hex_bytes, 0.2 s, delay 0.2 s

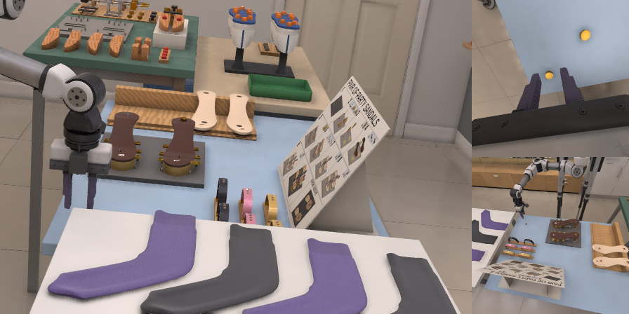R -234 630 1383, 1 100 0, 100 -1 3, 32. Base. Camera 687, 4 34 94, 99 -12 0

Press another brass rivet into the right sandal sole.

7F17FC81A800800800B54800800800
